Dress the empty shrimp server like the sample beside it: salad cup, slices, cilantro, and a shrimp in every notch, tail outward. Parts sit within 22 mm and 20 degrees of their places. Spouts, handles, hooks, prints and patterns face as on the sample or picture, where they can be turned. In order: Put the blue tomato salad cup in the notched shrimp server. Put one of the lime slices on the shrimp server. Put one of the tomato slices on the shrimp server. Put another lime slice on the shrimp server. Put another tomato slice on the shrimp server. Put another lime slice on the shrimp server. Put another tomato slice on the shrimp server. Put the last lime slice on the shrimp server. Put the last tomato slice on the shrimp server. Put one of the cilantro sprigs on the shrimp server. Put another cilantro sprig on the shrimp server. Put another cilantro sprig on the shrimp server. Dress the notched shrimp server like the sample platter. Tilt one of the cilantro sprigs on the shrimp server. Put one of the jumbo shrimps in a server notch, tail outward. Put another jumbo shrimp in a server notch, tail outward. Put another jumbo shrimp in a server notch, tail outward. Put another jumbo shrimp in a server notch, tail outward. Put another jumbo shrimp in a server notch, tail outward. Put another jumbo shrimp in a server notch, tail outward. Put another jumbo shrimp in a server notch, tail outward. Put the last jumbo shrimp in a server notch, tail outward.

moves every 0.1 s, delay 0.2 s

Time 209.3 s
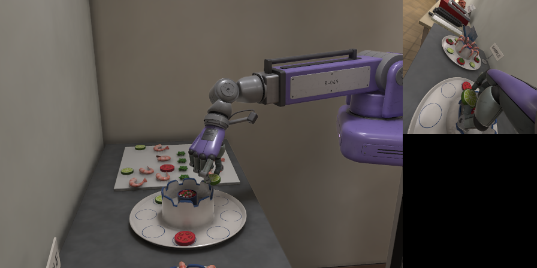C518 R507603460500600501462501408019t517521605i517575605m507535584r492531576l482532569e539551494

R496551489499489499500
R492549502499491500500
R493540507499494500500
R496530506499496500500
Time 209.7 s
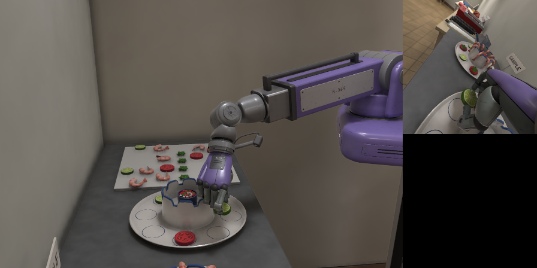C518 R509619450500600501478501403019t517521605i517575605m507535584r492531576l482532569e534566488

R499520503
R501511501
hold
hold
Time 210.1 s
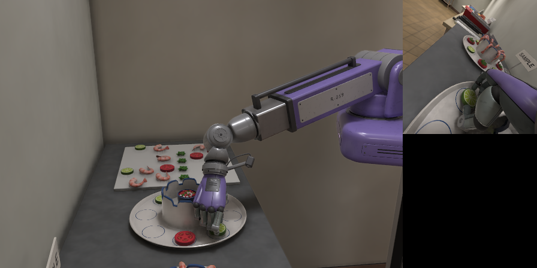C518 R508630452500600500483500402019t517521605i517575605m507535584r492531576l482532569e531574490

R500499501
hold
hold
hold
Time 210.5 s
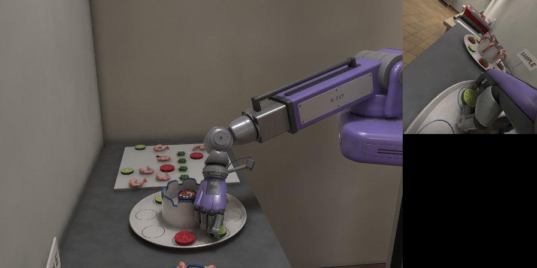C518 R508631452500600500482500402019t517521605i517576605m507535584r492531576l482532569e531574490

hold
hold
R501499501
hold
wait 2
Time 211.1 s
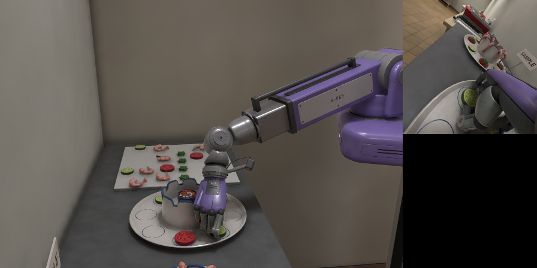C518 R508631452500600500482500402019t517521605i517576605m507535584r492531576l482532569e531574490

R500498501i500499500
Ri500501500r500500499
R500498501t500499500r500500499
Ri500501500r499500500
Rt500498501i500501500r500499500
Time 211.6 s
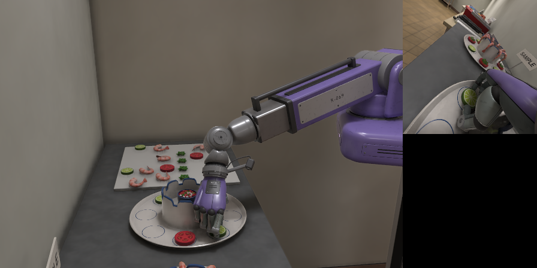C518 R508631452500600500482500402020t517521605i516576605m507535584r492531576l482532569e531574490

R501499501i500502500r501500500
Rt500497501i500502500r500500499
Rm500500501r500501500l500500501
R501492500t499496501i499502501m500501502r499500501
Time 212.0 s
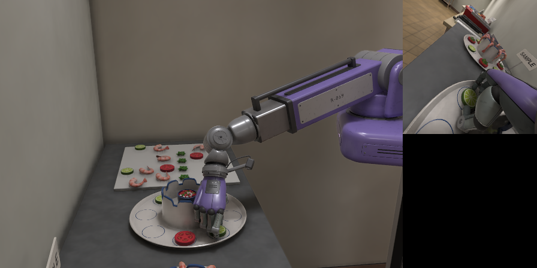C518 R508631452500600500482500402022t517519606i516578605m507535584r492531577l482532569e531574490

R503481500500501500500t498493505i498505507l500501502
R507465498500503500500t499493506i499506508m500501502
R513450496500505500500t499495505
R512446507500508500500
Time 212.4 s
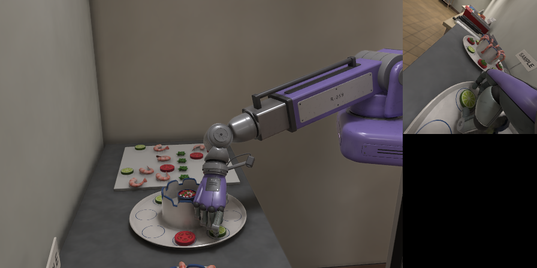C518 R509624451500600500481500402032t515512610i515583611m507536586r491531578l482532570e533568490

R505452528500510500500
R492465548500511500500
R480480559500511500500
R473492564500511500500
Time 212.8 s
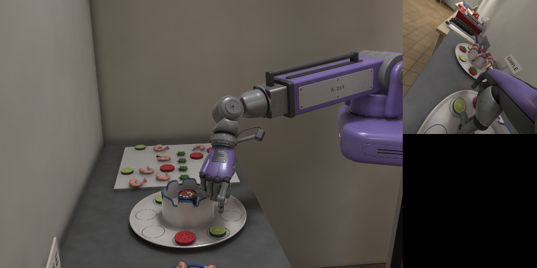C518 R511607457500600500471500404036t515510613i515585614m507537587r491531578l482532570e539553497

R471498567500511500500
R474499568500511500500
R477500569501511500500
R482500571501511500500
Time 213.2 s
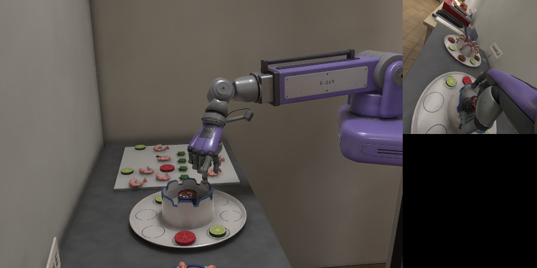C518 R501603481500600499457499410035t515510613i515585614m507537587r491531578l482532570e534552516

R487500572501511500500
R492500573501512500500
R497500574501512500500
R501502574501512500500
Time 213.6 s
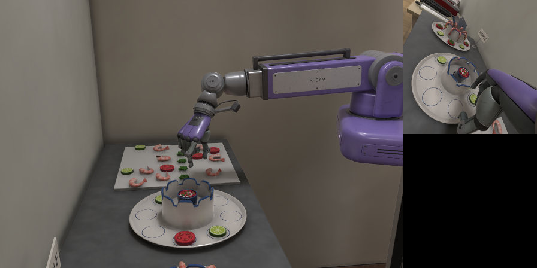C518 R494603508500600499444499417035t515510613i515585614m507537587r491531578l482532570e532551536

R505504573501512500500
R506508572501512500500
R507512572501513500500
R505518570501513500500
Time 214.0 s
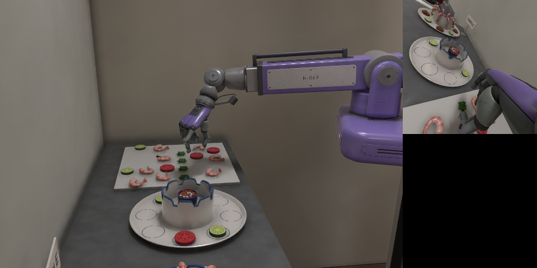C518 R495605539500600499430500428035t515510613i515585614m507537587r491531578l482532570e536553556

R502524567501513500500
R498527560501512500500
R495527551501509500500
R493523539501506500500
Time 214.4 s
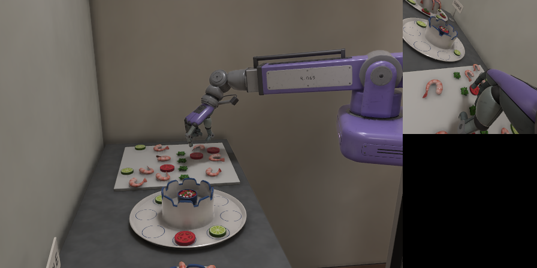C518 R495613565500600499419499441035t515510613i515585614m507537587r491531578l482532570e539559574

R493519528501505500500
R495512517
R498506508
hold
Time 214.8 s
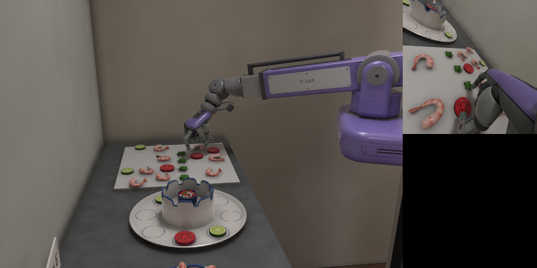C518 R493621577500600499415500447035t515510613i515585614m507537587r491531578l482532570e536566583

hold
hold
hold
R501509500
R501518500
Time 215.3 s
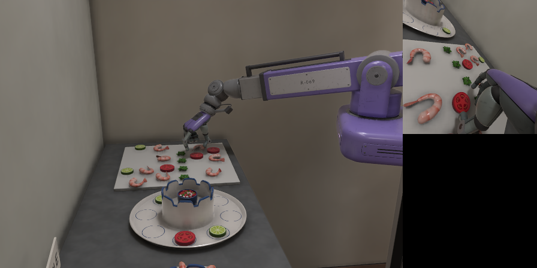C518 R492621577500600500415500447035t515510613i515585614m507537587r491531578l482532570e536566584

R501520500
R501516500
R501509501
hold
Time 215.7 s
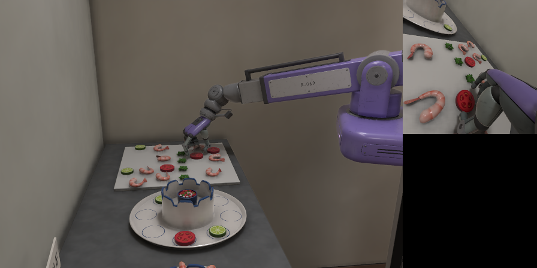C518 R492628577500600500415500447035t515510613i515585614m507537587r491531578l482532570e536572584

hold
hold
R500502500t500504495i500496495
R500503500t501506495i501495493
R500504500t501506495i501495493
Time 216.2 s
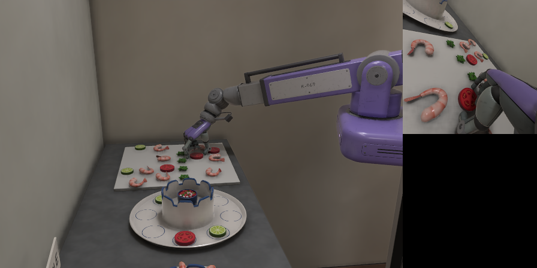C518 R493629577500600500415500447034t515511611i515584613m507537587r491531578l482532570e536573584

R501502500t501505497i501496495
R501502500t500501499i499500500
Ri500499501m500499499r500500499l501500500
R501501501r500500498l501500499
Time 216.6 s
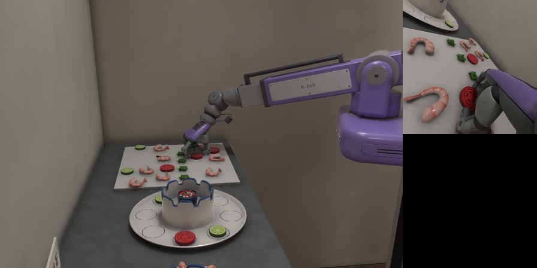C518 R492631577500600500415500447026t516518606i516580606m507537587r491531578l482532570e536574584

Rm500499498
Rr500499498
Rt500501500i500498500r500499498l501500499
hold
R500499500
R500497500
R499491496
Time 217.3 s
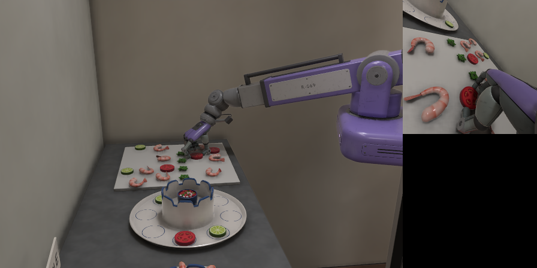C518 R492631577500600500415500447026t516517607i516580607m507535585r491531576l482532568e536574584

R498484489500499500500i500499499
R493480475500496500500
R488480459500493500500
R483483445500490500500
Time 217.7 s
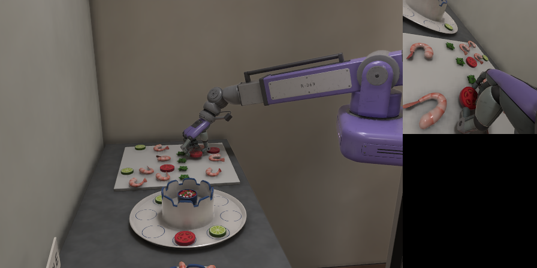C518 R491626573500600500416500445025t516517607i516580606m507535585r491531576l482532568e535570580

R481486438500488500500
R480490435500485500500
R480493434499484501500
R479496434499483501500
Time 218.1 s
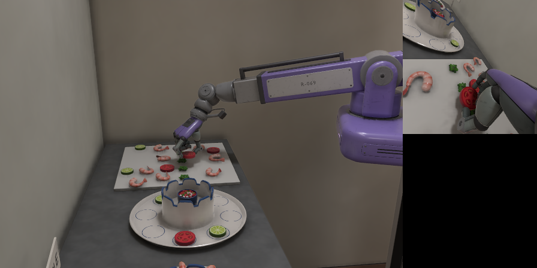C518 R484620550501600501426501433025t516517607i516579606m507535585r491531576l482532568e526565564

R479497435499482500500
R479499435499481500500
R480500434499481500500
R480501435499482500500
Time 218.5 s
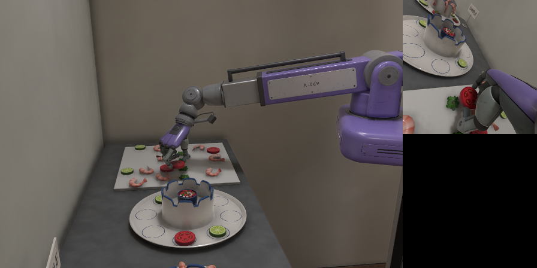C518 R476619524500600501444501417025t516517607i516579606m507535585r491531576l482532568e513564546

R480502435499482501500
R480504435499483501500
R480507435499484500500
R481510441499487500500
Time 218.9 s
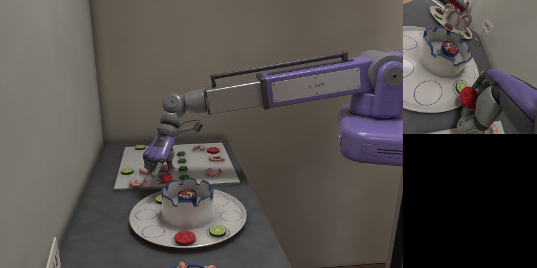C518 R468620498500600501465501406025t516517607i516579606m507535585r491531576l482532568e499566526

R484512449499490500500
R488515462499493500500
R493517476499495500500
R497516488499497501500
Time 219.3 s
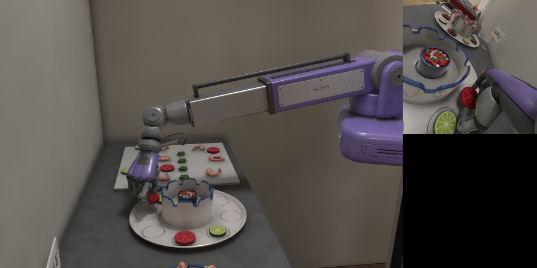C518 R461625478501600501480501402025t516517607i516579606m507535585r491531576l482532568e488570509

R499512496
R500507500
R501502501
hold
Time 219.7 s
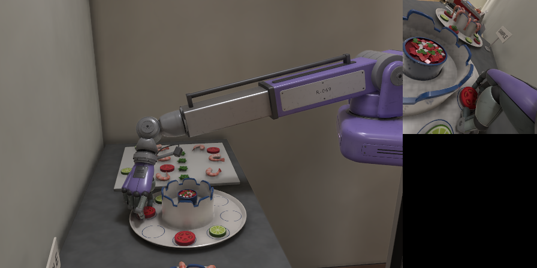C518 R460631474500600501482501402025t516517607i516579606m507535585r491531576l482532568e486575506

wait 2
R501498501
R501497501t500499500r500500499l501500500
Ri500501501r500500499l501500500
Rt500498501i500501502r500500501l500500501
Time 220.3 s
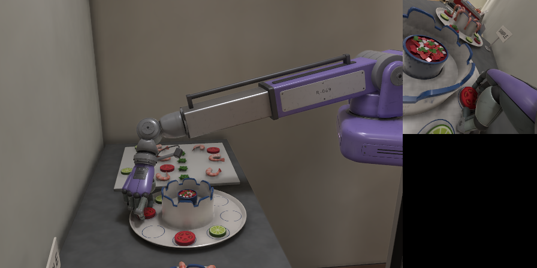C518 R460631474500600500482500402025t516517607i516579606m507535585r491531576l482532568e486575507

Rt499498501i499502503r500500501l500500501
Rt499497502i499502503
Rt499497502m500500501
R499495503t500500499i500500499l500501501
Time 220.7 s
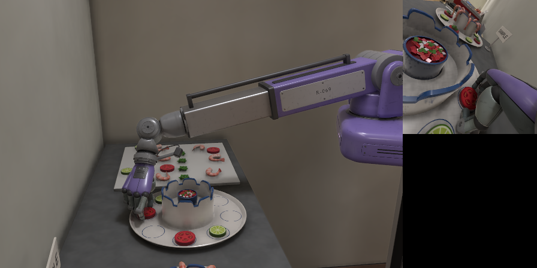C518 R460631474500600500482500402028t516515607i515581608m507535585r491531577l482532568e486575507

R498488508t500501499
R493484520500502500500m500501501
R488484536500505500500l500500501
R483488549500507500500r500500501
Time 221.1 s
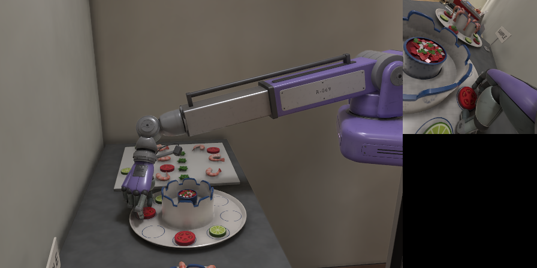C518 R459628476500600500482500402029t515515608i515581608m507535585r491531577l482532569e485572509

R480492557500509500500
R479494561500511500500l501500501
R478495562500512500500
R479496561500513500500
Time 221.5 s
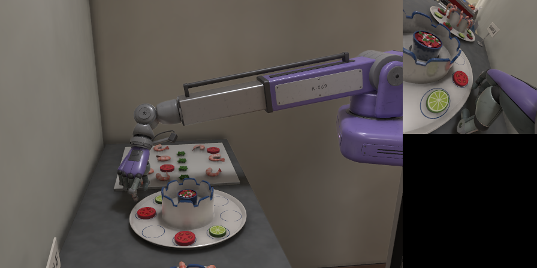C518 R452624495500600500472500404029t515515608i515581608m507536586r491531578l481532570e481569527

R478496562501513500500
R479496560501512500500
R480496558501511501500
R482497552500509501500
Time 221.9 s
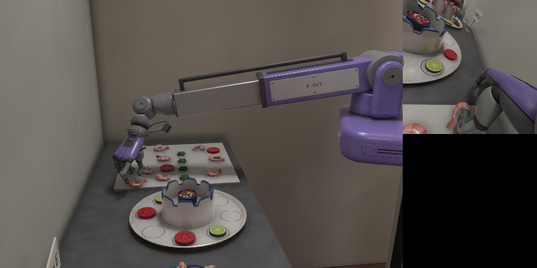C518 R443623519501600500456500410029t515515608i515581608m507536586r491531579l482532570e476568546

R485497545500507500500
R489499535500505500500
R493501525501503500500
R496502515501502501500
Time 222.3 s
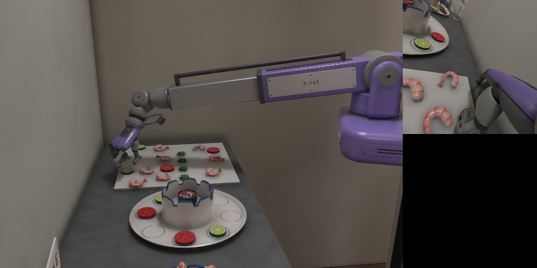C518 R435622540501600500445500416029t515515608i515581608m507536586r491531579l482532570e472568561

hold
hold
R501498500500500500500
hold
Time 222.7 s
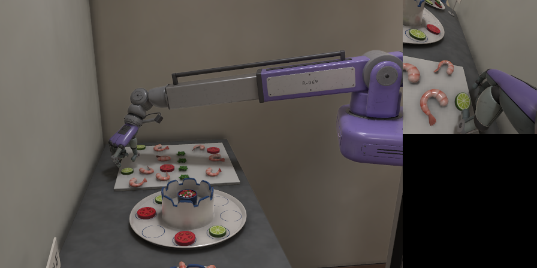C518 R434623544500600500444500417029t515515608i515581608m507536586r491531579l482532570e471569564

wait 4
R502498500
hold
hold
hold
R501508500
R502517500
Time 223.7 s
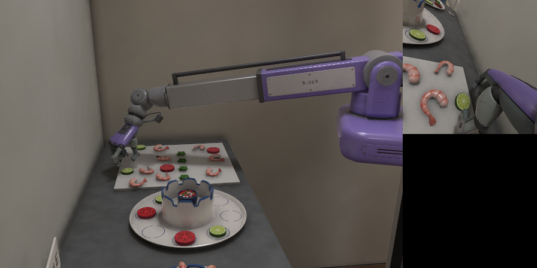C518 R434623544500600500444500417029t515515608i515581608m507536586r491531579l482532570e471568564

R502521500
R501517501
R501509501
hold
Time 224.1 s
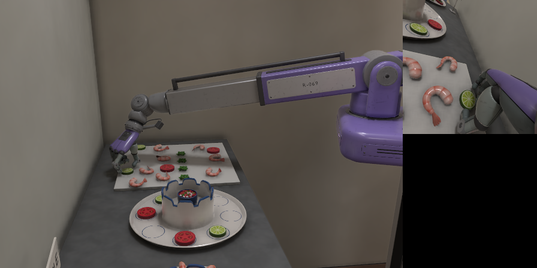C518 R434630544500600500444500417029t515515608i515581608m507536586r491531579l482532570e471575564

hold
Rt501504499i501496498
Rt501505498i501495498
R501501500i501495498
Rt501504498
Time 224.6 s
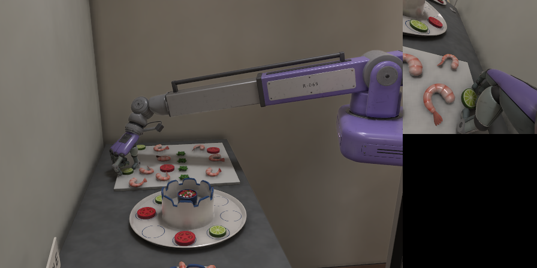C518 R434631544500600500444500417025t516518606i516578606m507536586r491531579l482532570e471575564

Rt501504499i501495500
Rt501500500i500499500
Rr500500498
Rm500499499l500500499
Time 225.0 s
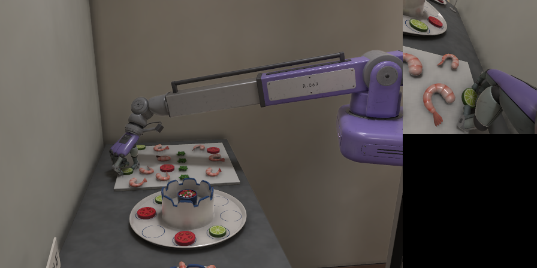C518 R434631543500600500444500417020t517521605i517576606m507536586r491531579l482532570e471576564

Rt499501500m500499498r500500497
Ri500499500
R501500501l501500499
hold
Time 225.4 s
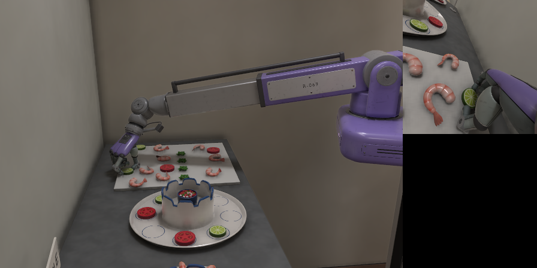C518 R434631543500600500444500417021t516520605i517576605m507535585r491531576l482532569e471576564

hold
R501497501
R502493499
R504486493500499500500
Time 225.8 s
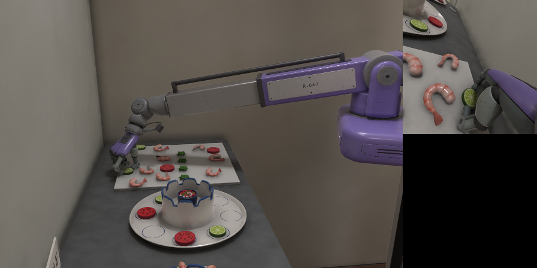C518 R434631544500600500444500417021t516520605i517576605m507535584r492531576l482532568e471576564

R508480483500496500500
R513478467500491500500
R519479452500485500500
R523484441500480500500
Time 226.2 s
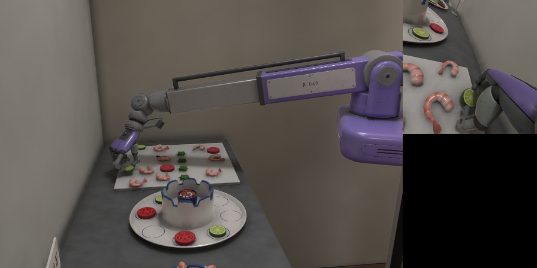C518 R437624535500600500451500413020t516520605i517576605m507535584r492531576l482532568e473570559

R524488437500476500500
R524492435499472500500
R525495434499470500500
R525498435499469499500
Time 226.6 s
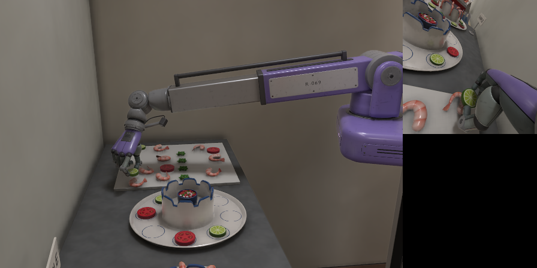C518 R447620510500600501482501402020t516520605i517576605m507535584r492531576l482532568e474566539

R526499435500469499500
R525501435499469500500
R526502434499469500500
R525505434499471499500
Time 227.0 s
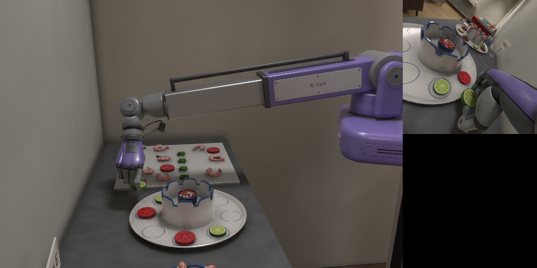C518 R455620487499600501518501402020t516520605i517576605m507535584r492531576l482532568e472566516

R524507437500474499500t501501500
R521511444500479500500
R518514453499484500500
R513517469499489500500
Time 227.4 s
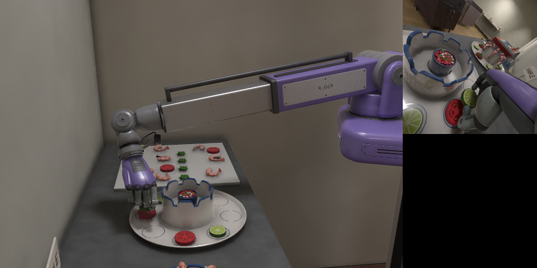C518 R464623463500600501552501414020t517520606i517576605m507535584r492531576l482532568e471569491

R507518483499493500500
R503515493
R502509498
R501503500500499500500
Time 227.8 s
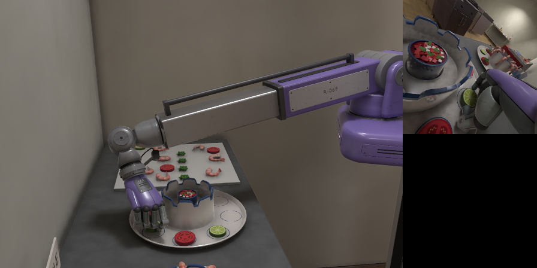C518 R468630454500600500561500421020t517520606i517576605m507535584r492531576l482532568e472575481

R501500501t499501500
R501499501500500500500
hold
hold
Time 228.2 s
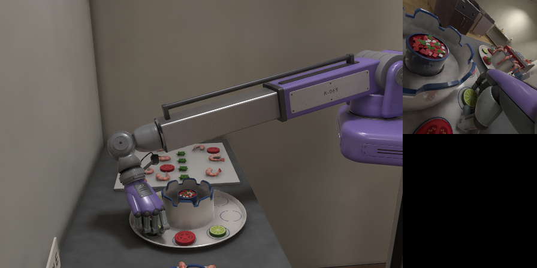C518 R468631453500600500562500421020t516521606i516576605m507535584r492531576l482532568e472576481

hold
R501498500
R501497500
Rt500499500i500501500
hold
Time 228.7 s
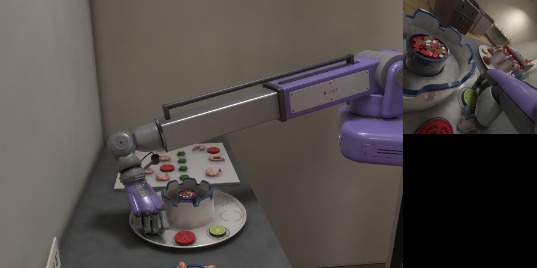C518 R468631453500600500561500421020t516521606i516576605m507535584r492531576l482532568e472576481

Rt500499501i500502500
Rt500498501
Ri500502500r500500501
Rt500498500m500500501l500500501
